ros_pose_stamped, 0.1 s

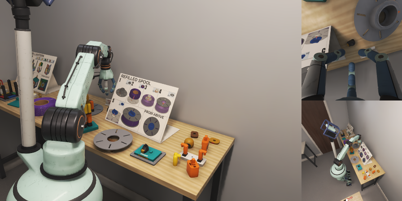R 481 468 995, 2 1 -100, 63 78 2, 39, tips 0 -28 146, 23 14 146, -24 14 147. Base. Camera -342 -753 1550, 65 65 -39, 71 -70 1
pose: {position: {x: 0.4808, y: 0.4683, z: 0.9950}, orientation: {x: 0.333, y: 0.943, z: 0.009, w: 0.008}}
gripper: {position: 0.0387}
thumb: {thumb_x: 0.0000, thumb_y: -0.0275, thumb_z: 0.1464}
index: {index_x: 0.0234, index_y: 0.0139, index_z: 0.1463}
middle: {middle_x: -0.0237, middle_y: 0.0138, middle_z: 0.1465}
base: {forward: 0.0000, left: 0.0000, turn_left: 0.000}

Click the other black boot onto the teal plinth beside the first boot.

pose: {position: {x: 0.4878, y: 0.4718, z: 0.9489}, orientation: {x: 0.345, y: 0.939, z: 0.000, w: 0.004}}
gripper: {position: 0.0392}
thumb: {thumb_x: 0.0000, thumb_y: -0.0280, thumb_z: 0.1461}
index: {index_x: 0.0235, index_y: 0.0138, index_z: 0.1463}
middle: {middle_x: -0.0241, middle_y: 0.0137, middle_z: 0.1464}
base: {forward: -0.0001, left: 0.0000, turn_left: 0.000}
